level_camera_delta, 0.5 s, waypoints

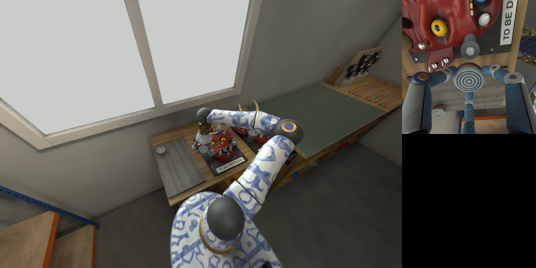R 16 637 486, -1 100 1, -19 0 -98, 52, tips 0 -33 146, 29 17 146, -29 17 146. Base. Camera 1611, 0 72 69, 100 0 0

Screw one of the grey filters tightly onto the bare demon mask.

R542507512500486499485t500511497i487492495m514491495 B500500500
